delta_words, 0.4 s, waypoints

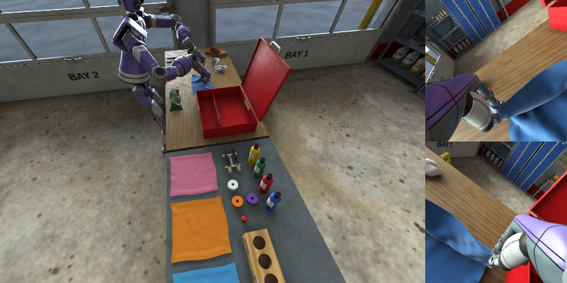R -70 777 1272, -5 100 -1, 98 5 17, 0, tips 15 40 125, 17 50 125, 6 45 63, -10 43 56. L -115 776 1521, -5 100 -1, -98 -5 -18, 0, tips 13 -43 122, 21 -51 124, 6 -45 63, -10 -43 56. Base. Camera 1734, -1 76 64, 100 2 0

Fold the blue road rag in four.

R left 15 down 13 near 2 tipaway 0t502523491i504479491m500500501 L left 15 down 12 near 3 tipaway 0t504487494i498514493m500500500r500501501 B500500500
